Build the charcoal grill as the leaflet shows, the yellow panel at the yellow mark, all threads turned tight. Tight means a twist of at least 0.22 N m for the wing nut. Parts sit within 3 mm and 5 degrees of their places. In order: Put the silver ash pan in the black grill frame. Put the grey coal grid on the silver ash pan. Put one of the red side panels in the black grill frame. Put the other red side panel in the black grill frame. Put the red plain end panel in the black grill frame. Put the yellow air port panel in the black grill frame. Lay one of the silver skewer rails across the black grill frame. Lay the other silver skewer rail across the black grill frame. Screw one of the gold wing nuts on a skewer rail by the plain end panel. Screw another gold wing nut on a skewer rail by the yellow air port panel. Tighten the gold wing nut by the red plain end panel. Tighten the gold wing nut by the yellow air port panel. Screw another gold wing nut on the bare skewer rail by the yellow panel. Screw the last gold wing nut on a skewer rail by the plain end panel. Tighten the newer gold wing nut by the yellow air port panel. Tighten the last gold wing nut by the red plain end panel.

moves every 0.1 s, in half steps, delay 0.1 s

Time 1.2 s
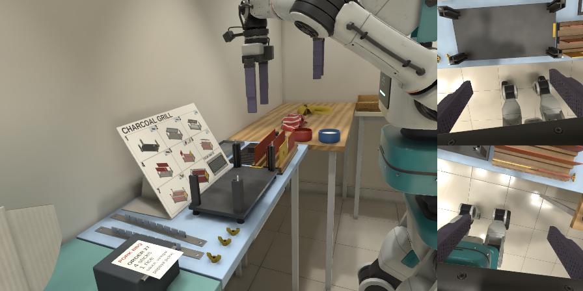C516 R584520510500600500537500593128e644469552 L526535463500600500537500593128e545480392

hold
B500500503
B500500511
B500500522
L499500498 B500500533
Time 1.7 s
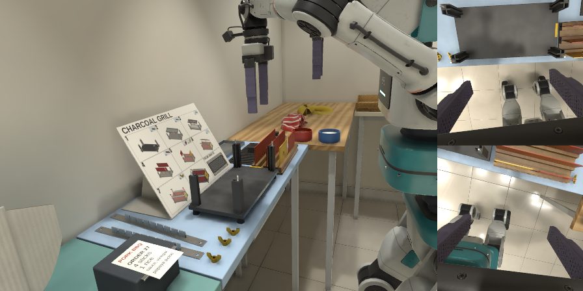C516 R582520509500600500535500594128e642469552 L525535461500600500535500594128e546480391

R499500498 B500500543
R499500498 L499500498 B500500552
L499500498 B500500560
R499500498 B500500567
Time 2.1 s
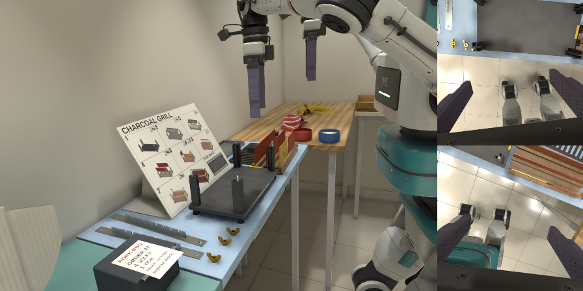C516 R573520499500600500521500598128e628469551 L523535444500600500521500598128e553480379

B500500572
L501500497 B500500575
B500500576
B500500576
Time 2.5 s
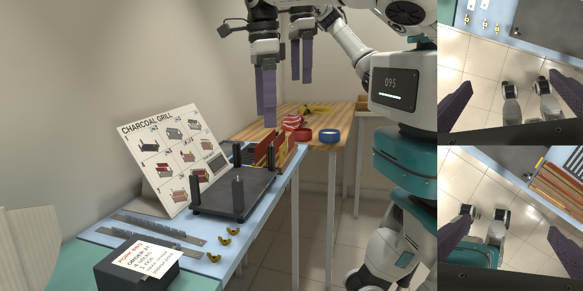C516 R560520482500600500499500600128e603469545 L525535416500600500499500600128e568480360

B500500575
R500500500 B500500572
B500500567
B500500561
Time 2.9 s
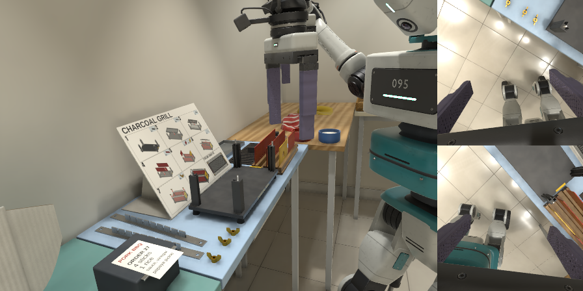C516 R552520462500600500476500597128e579469533 L532535390500600500476500597128e588480345

B500500554
L499500503 B500500545
B500500536
B500500525
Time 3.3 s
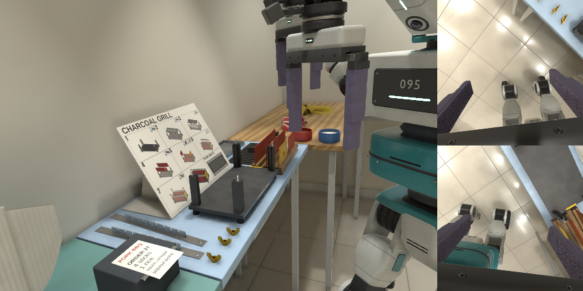C516 R550520447500600500461500592128e564469521 L541535373500600500461500592128e604480337

R499500503 B500500514
L499500503 B502500504
B511500500
B525500499
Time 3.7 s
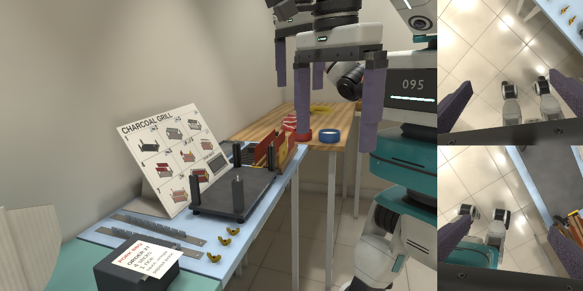C516 R549520444500600500458500591128e560469517 L543534370500600500458500591128e609480335

B539500500
B549500500
B556500500
B559500500
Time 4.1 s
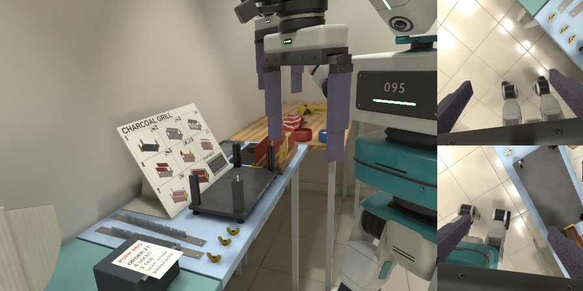C516 R532520436500600500458500591128e546469510 L526535362500600500458500591128e595480329

R500500500 B557500500
B552500500
B544500500
B532500500
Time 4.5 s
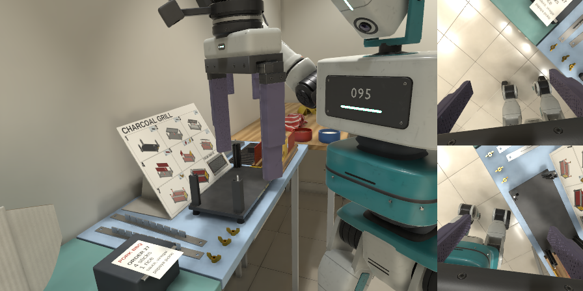C516 R510520426500600500458500591128e523470500 L504535352500600500458500591128e572480318

B518500500
B505500498
B499500490
B499500478
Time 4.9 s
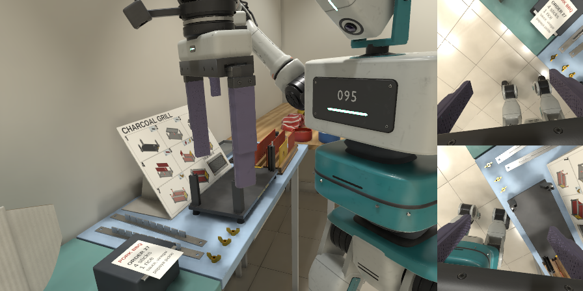C516 R503520423500600500458500591128e514470496 L497535349500600500458500591128e563480314

L496500502 B500500465
R496502502 B500500453
B500500443
B501500436
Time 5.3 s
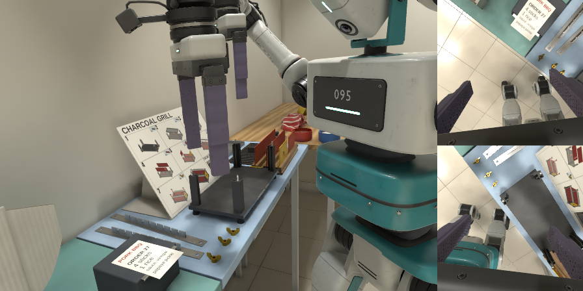C516 R505520435500600500470500595128e523470504 L490535362500600500469500595128e553480319

R501500502 B501500430
L498500501 B500500427
B500500427
B500500429
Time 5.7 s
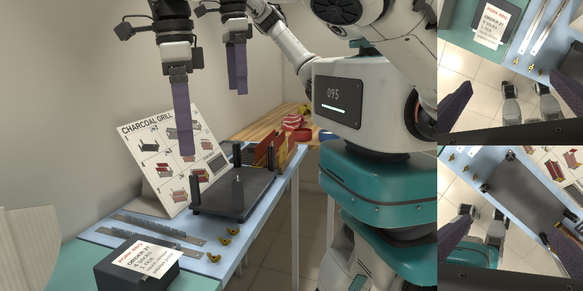C516 R512520455500600500491500600128e543470518 L480535387500600500491500600128e533480330

B500500433
B500500439
B500500448
B500500458
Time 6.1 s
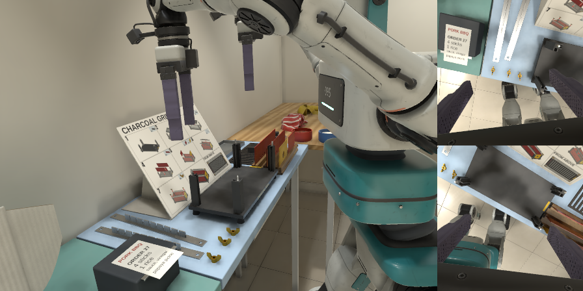C516 R521520471500600500511500599128e566470527 L477535411500600500511500599128e517480346

R499500498 L501500497 B500500470
B500500483
R498500496 L498500496
hold
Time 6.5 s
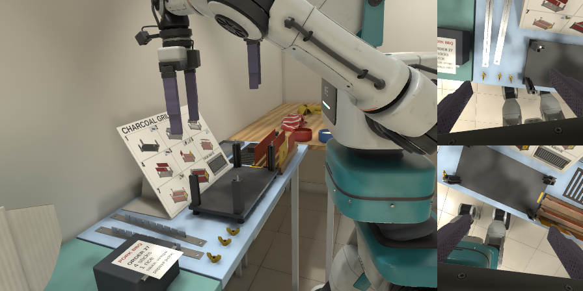C516 R526520477500600500519500598128e577470529 L477535420500600500519500598128e510480354

hold
hold
hold
R496512520500510500497 L506520495501498506460
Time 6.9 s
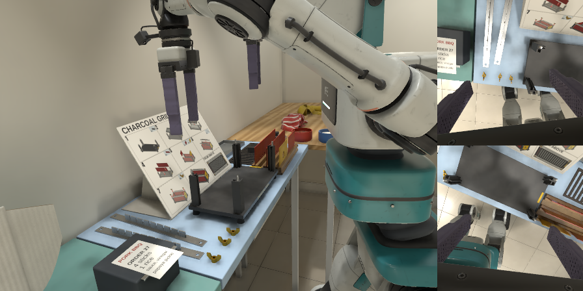C516 R525520476500600500519500598128e576470529 L477535420500600500519500598128e510480353

R491528542500522500500 L515540489502496514460
R486538560500528500500 L522556485503496521460
R484542569500532500500 L527568483505494524500
R484546574500536500500 L528572480505494524500e514498454
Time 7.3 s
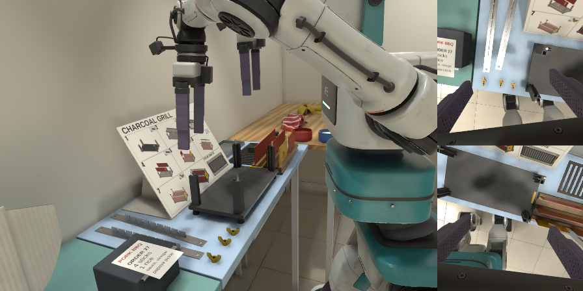C516 R523527486500600499535501594125e578474534 L481545417487599502516500599123e511480346

R484548574502536499500e511544537 L526568481504494522460e513494467
R484546574503536501500 L522554485502496519460
R483546572503536501500 L515536491502498513460
R483546572500536500500 L509518496501498506479
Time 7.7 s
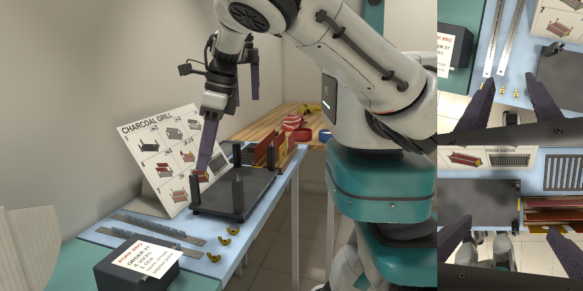C516 R519537503500600499560500580125e581483542 L486558413471596503512500599040e514479338

R484546574500536500500e508548527
R484546574503536501500
R483546572503536501500 L500500500
R483544572503536501500
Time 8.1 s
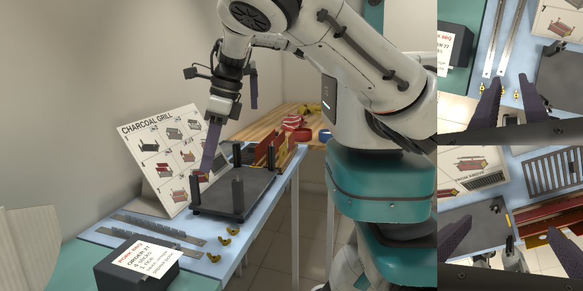C516 R516548519500600500580500560125e583493548 L486559413469595503511500599030e514479338

R484546574500536500500
R484546574500536500500
R483546572503536501500e500528509
R483546572503536501500e498534510
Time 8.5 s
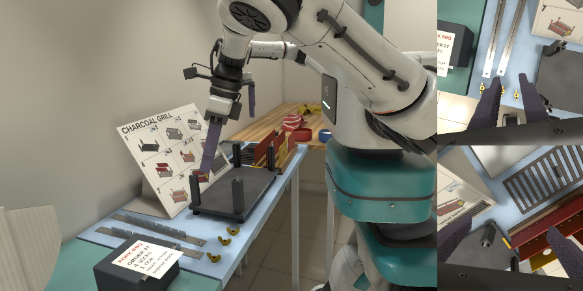C516 R512558535500600499594500535125e585500550 L486559413469595503511500599030e514479338

R481546573501536502500e495532509
R481546573500536500500
R483546572500536500500
R483546572503536501500e484524503
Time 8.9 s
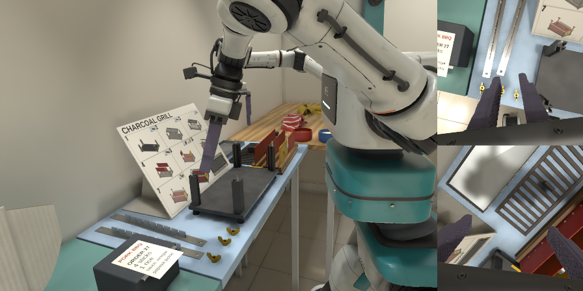C516 R508568552501600499600499508125e583506552 L486559413469595503511500599030e514479337

R484546574503536501500
R484546574501536502500
R483544572501534502500
R484544569502534499500
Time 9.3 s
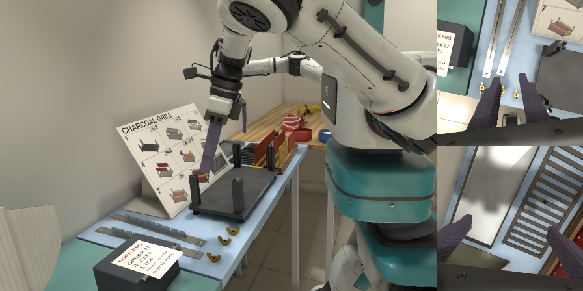C516 R505579568500600499598500480125e579510552 L486559413469595503511500599030e514479338

R483544568502534499500
R484536556501528502500
R490524540501520502500
R494512520503510501500
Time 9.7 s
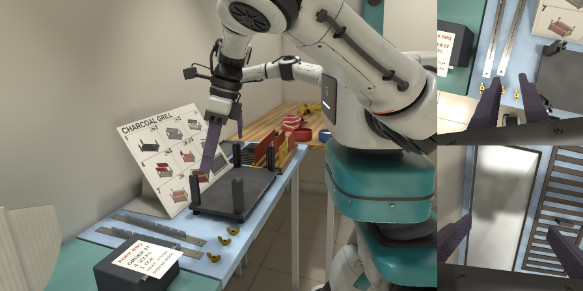C516 R501588581500600499590499457125e569513550 L486559413469595503511500599030e514479338

hold
hold
hold
R501500502
hold
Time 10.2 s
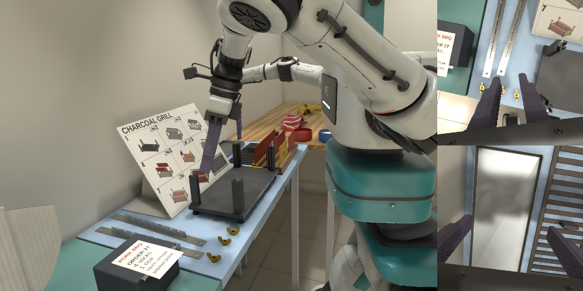C516 R501588583500600500589500455125e568514549 L486559413469595503511500599030e514479338

R497502499
R487512495501500502500
R476522491503500505500
R473526489503500505500
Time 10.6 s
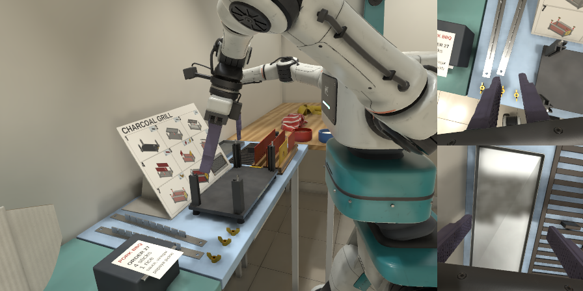C516 R500590583500600501589501455125e567514549 L486559413469595503511500599030e514479338

R475528490503500505500
R484530494
R495530498
R500530500
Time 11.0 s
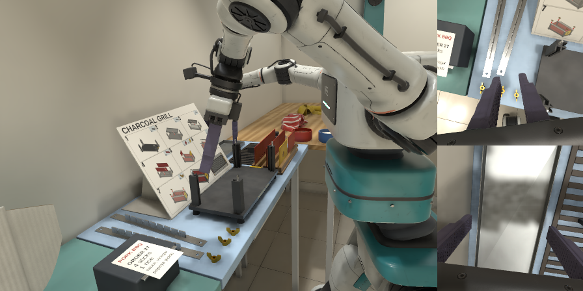C516 R495596581496600502589504455125e565516549 L486559413469595503511500599030e514479338

R500530500
R502528499498500496500
R504524498495500494500
R501514497496500495500
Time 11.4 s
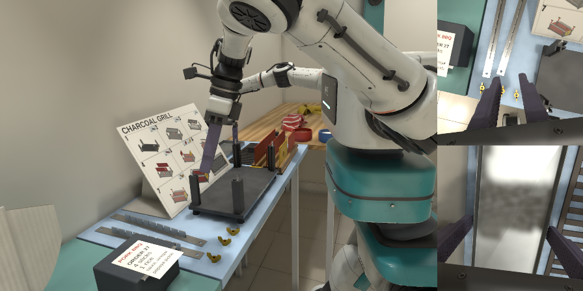C516 R495603581497600502589503455125e563519548 L486559413469595503511500599030e514479338

hold
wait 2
R501500502500500500460
R500500500500500500460
R500500500500500500460
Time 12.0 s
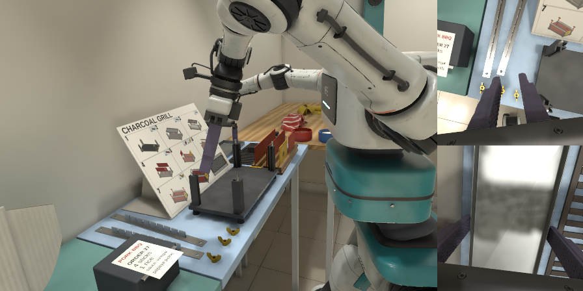C516 R495604580500600500589500455125e561521547 L486559413469595503511500599030e514479338

hold
hold
hold
R500500500500500500460
R500500500500500500490
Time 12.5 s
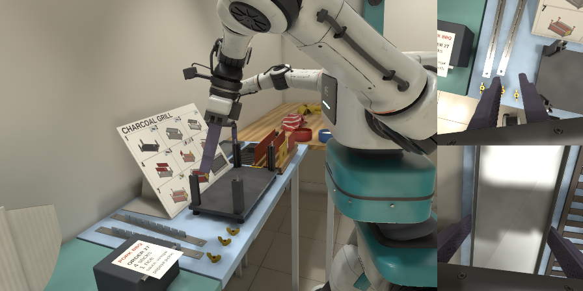C516 R495604581499600500589500455120e561521547 L486559413469595503511500599030e514479338

R500500500500500500490
R500500500500500500490
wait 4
R507476497
R516450492e529466510
R528430485500500500500
R540422477
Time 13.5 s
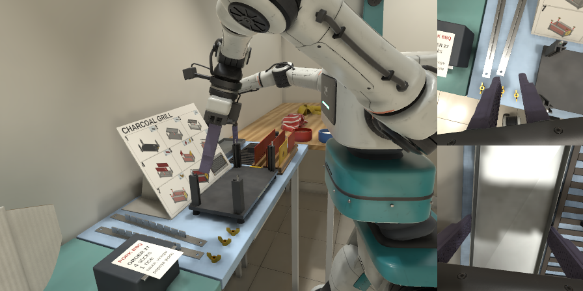C516 R497599580499600500589501455120e564517548 L486559413469595503511500599030e514479338

R550420474e570486522
R558418473
R560418472
R558418468
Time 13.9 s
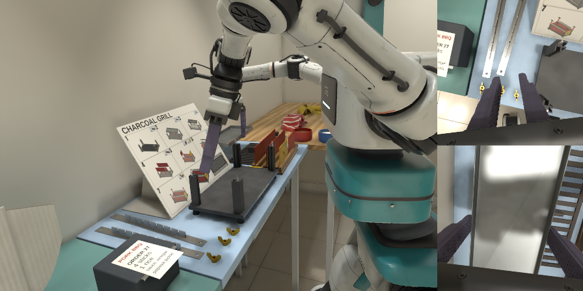C516 R507582575499600501589501455120e580513553 L486559413469595503511500599030e514479338

R556420458
R550426447
R537442429
R520460411
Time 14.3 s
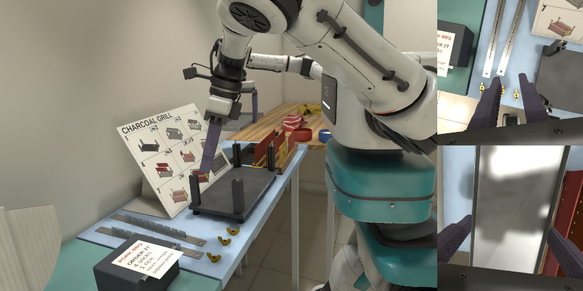C516 R520565566499600501589501455120e593514555 L486559413469595503511500599030e514479338

R502480402
R489496397
R482504396e473476495
R479506395e468470493
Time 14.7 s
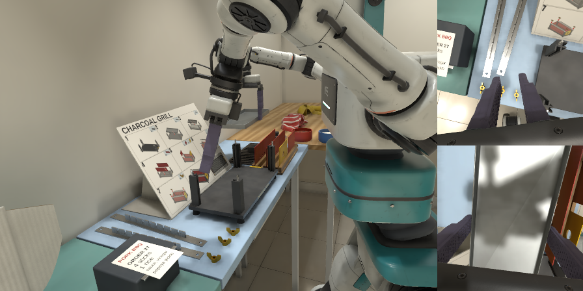C516 R521560545500600501589501455120e593513554 L486559413469595503511500599030e514479338

R479506395e460468490
R479508395
R481506394
R481506394
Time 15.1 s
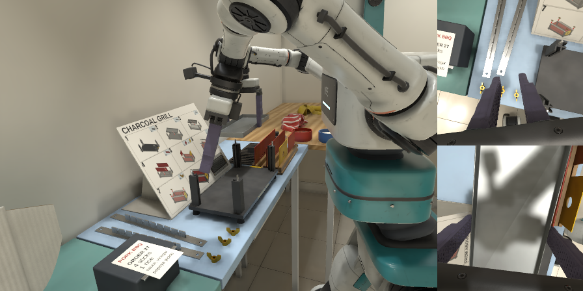C516 R517562522500600501589501455120e585507552 L486559413469595503511500599030e514479338

R479508395
R479508395e434462467
R479506395e430460460
R481506394e428466455
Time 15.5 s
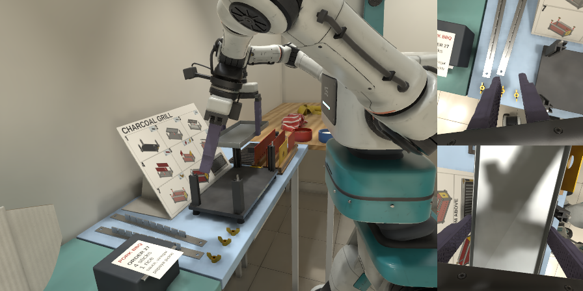C516 R513564500500600501589500455120e571499547 L486559413469595503511500599030e514479338

R481508394e427472448
R482508400e430476445
R483504417e444482451
R489504439e461488463
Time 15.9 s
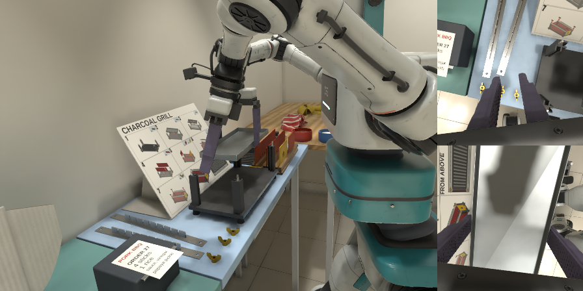C516 R509566478500600501589500455120e556492536 L486559413469595503511500599030e514479338

R494502468
hold
hold
hold
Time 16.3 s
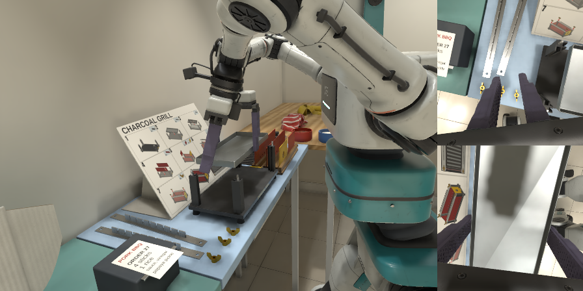C516 R507566469500600500589500455120e550491531 L486559413469595503511500599030e514479338

hold
R500510500
R500522500
R501526502
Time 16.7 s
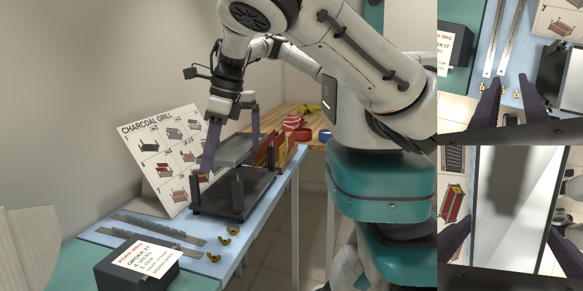C516 R507567469500600500589500455120e550491531 L486559413469595503511500599030e514479338

R501524502
R501524502
R500526500
R500530500
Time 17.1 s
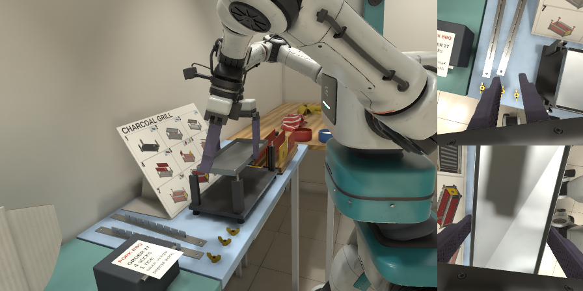C516 R507573470500600500589500455120e549494531 L486559413469595503511500599030e514479338

R500536500
R502552499
R500564500e485522496
R499562498e485522496
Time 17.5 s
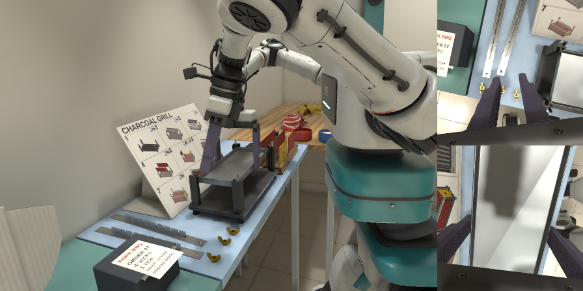C516 R507583470500600500589500455120e547498532 L486559413469595503511500599030e514479338

R500554500e485524496
R500540500e490518498
R500526500e492514497
R500512500e498504501
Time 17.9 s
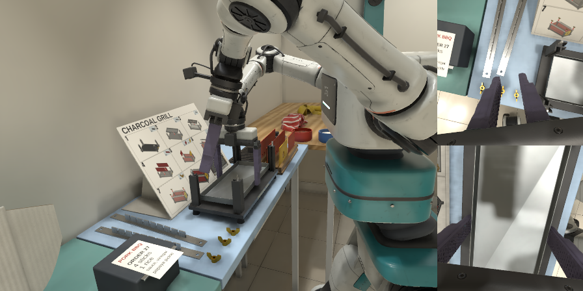C516 R507595470500600500589500455120e543502531 L486559413469595503511500599030e514479338

hold
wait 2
R500500500500500500510
hold
hold
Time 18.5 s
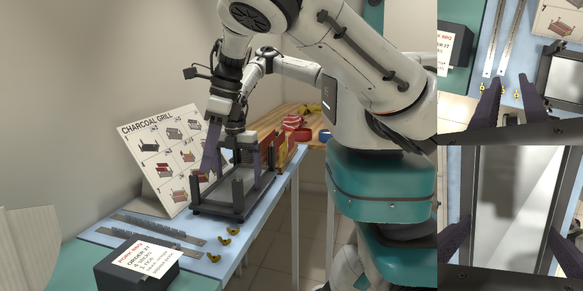C516 R507597470500600500589500455120e543503531 L486559413469595503511500599030e514479338

hold
hold
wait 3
R500476500
R500452500
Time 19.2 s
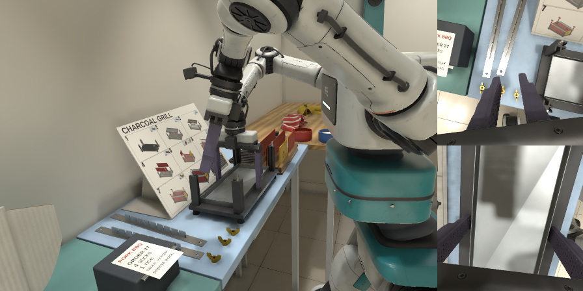C516 R507596470500600500589500455128e543503531 L486559413469595503511500599030e514479338

R500436500
R500428500
R500426500
R500426500e517468499
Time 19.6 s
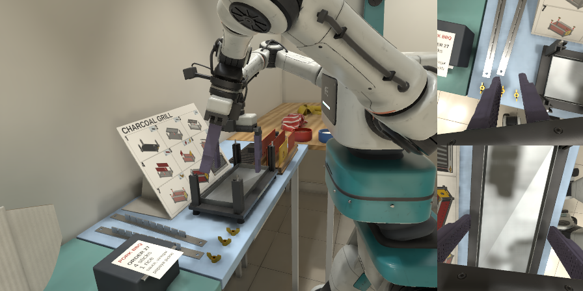C516 R507581470499600500589500455128e547498532 L486559413469595503511500599030e514479338

R500424500e518464496
R500424500
R500438500
R500456500
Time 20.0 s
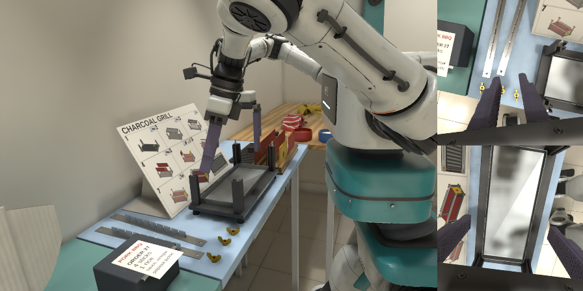C516 R507565470499600500589500455128e551491531 L486559413469595503511500599030e514479338

R500478500
R500494500
hold
hold
B500500496
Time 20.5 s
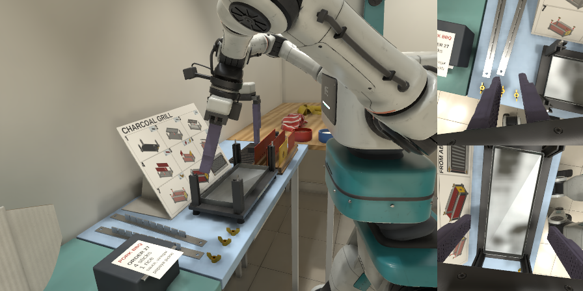C516 R507560470500600500589500455128e552489531 L486559413469595503511500599030e514479338

B500500482
R501500502 B500500464
B500500450
L502500504500502500500 B500500442
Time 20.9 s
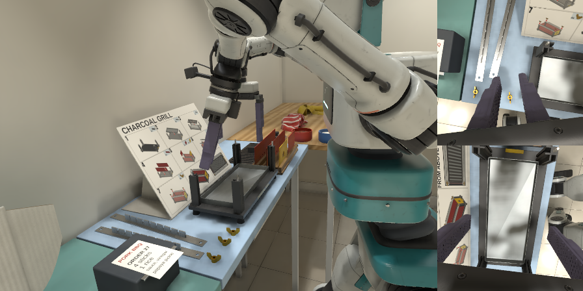C516 R512560476500600500586500448128e558489533 L486559421470595506519500598030e510479342

L501500502 B500500441
B500500447
B500500459
B500500477
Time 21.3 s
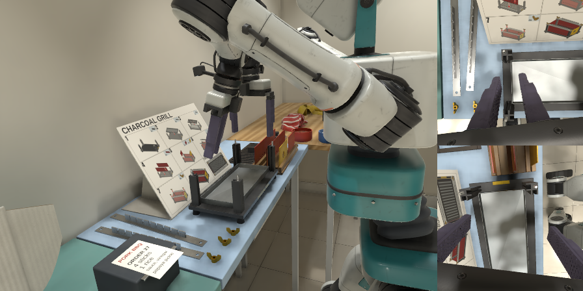C516 R523560490499600500576500435128e579489538 L489559440471595511536500593030e498480359

L499500498
L498500496
R499500498
hold
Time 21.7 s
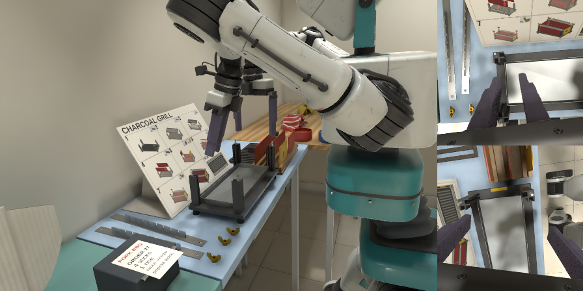C516 R525560492499600500574500433128e584489539 L490559443472595512538500592030e496480362

hold
hold
R501502530500510500500 L498500477500494500500
R504504565500520500500 L494500454500488500500
R506510588500526500500 L493500433500482500500
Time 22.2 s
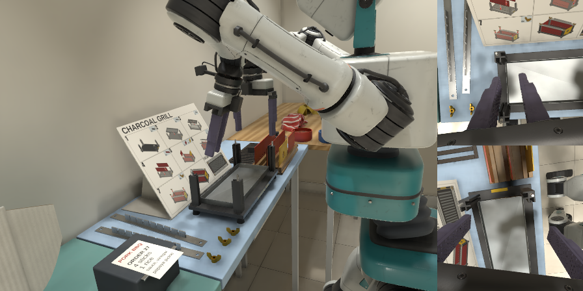C516 R525561494500600500572500431128e585490540 L489559441471595511536500593030e496480361

R505518599500530500500 L490500418500478500500
R505526595500546500500 L488500415500476500500e515508429
R506532588502560499500 L490502418497478499500e518508434
R505538590502558499500 L494500436497482499500
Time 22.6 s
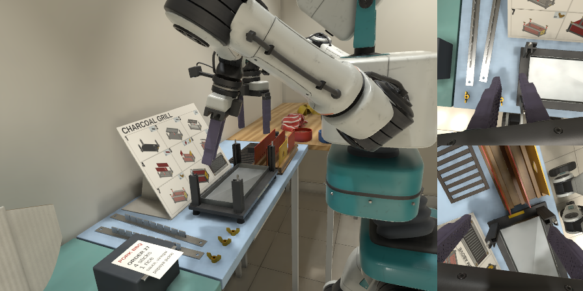C516 R526564514500600499551500414128e595496546 L487559424470595508521499598030e498482346

R505544595502552499500e528522513 L495500456498488501500
R505548599500548500500e525518510 L496500478498494501500
R505548599501546502500e519524511
R506548597502548499500
